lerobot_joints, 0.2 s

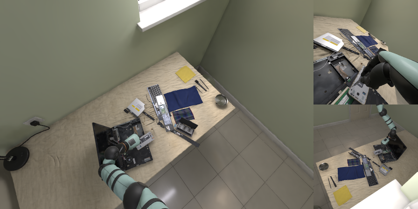R joints -31 27 33 77 -53 54, 422 26 879, 6 -6 -100, 2 -100 6, 0, tips 15 39 124, 21 53 126, 5 53 125, -12 43 55, -28 40 51. Torso joints 597. Base. Camera 246 -34 1777, 30 -22 -93, -59 -81 0
{"j1.pos": -31.5, "j2.pos": 26.8, "j3.pos": 33.0, "j4.pos": 76.6, "j5.pos": -53.1, "j6.pos": 54.3, "grip.pos": 0, "thumb_x.pos": 15.4, "thumb_y.pos": 39.4, "thumb_z.pos": 124.1, "index_x.pos": 20.9, "index_y.pos": 53.2, "index_z.pos": 125.7, "middle_x.pos": 5.0, "middle_y.pos": 53.1, "middle_z.pos": 125.0, "ring_x.pos": -11.8, "ring_y.pos": 43.2, "ring_z.pos": 55.2, "little_x.pos": -27.8, "little_y.pos": 40.2, "little_z.pos": 50.6, "t1.pos": 596.6, "forward.pos": 0.0, "left.pos": 0.0, "turn_left.pos": 0.0}

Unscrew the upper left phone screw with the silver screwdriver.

{"j1.pos": -31.5, "j2.pos": 26.7, "j3.pos": 33.3, "j4.pos": 76.8, "j5.pos": -53.2, "j6.pos": 53.9, "grip.pos": 0, "thumb_x.pos": 17.4, "thumb_y.pos": 57.0, "thumb_z.pos": 117.2, "index_x.pos": 20.0, "index_y.pos": 41.4, "index_z.pos": 120.9, "middle_x.pos": 5.0, "middle_y.pos": 45.9, "middle_z.pos": 121.1, "ring_x.pos": -11.8, "ring_y.pos": 43.2, "ring_z.pos": 55.1, "little_x.pos": -27.6, "little_y.pos": 40.3, "little_z.pos": 50.5, "t1.pos": 596.4, "forward.pos": 0.0, "left.pos": 0.0, "turn_left.pos": 0.0}
